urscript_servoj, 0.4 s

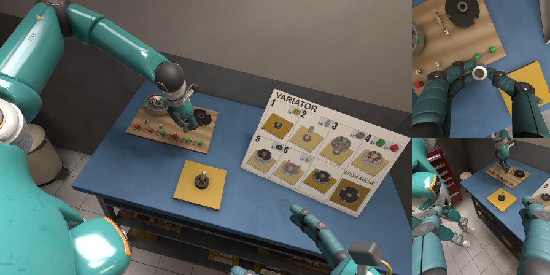R joints 64 52 -16 99 125 -90 50, 403 -97 330, -25 83 -50, 97 25 -5, 126, tips 0 -75 146, 12 74 147, -12 74 147. L joints 88 90 -82 122 -104 72 -9, 450 352 132, 32 14 -94, 43 -90 0, 14, tips 0 15 145, 12 -16 146, -12 -15 146. Torso joints 480. Base. Camera 217 -133 687, 37 55 -75, 90 -41 14
servoj([1.1086, 0.9048, -0.2790, 1.7262, 2.1784, -1.5722, 0.8781]) # right
rq_move(0) # right
set_thumb([0.000, -0.075, 0.146]) # right
set_index([0.012, 0.074, 0.147]) # right
set_middle([-0.012, 0.074, 0.147]) # right
servoj([1.5369, 1.5642, -1.4387, 2.1227, -1.8106, 1.2562, -0.1532]) # left
rq_move(227) # left
set_thumb([0.000, 0.015, 0.145]) # left
set_index([0.012, -0.016, 0.146]) # left
set_middle([-0.012, -0.015, 0.146]) # left
set_torso([0.480])
set_base([0.000, 0.000, 0.0000])

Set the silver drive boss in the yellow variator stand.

servoj([1.5840, 1.4486, -1.4026, 2.1915, -1.7949, 1.2678, -0.2454]) # left
rq_move(255) # left
set_thumb([0.000, 0.000, 0.138]) # left
set_index([0.012, -0.003, 0.142]) # left
set_middle([-0.012, -0.003, 0.142]) # left
set_base([0.000, 0.000, 0.0001])
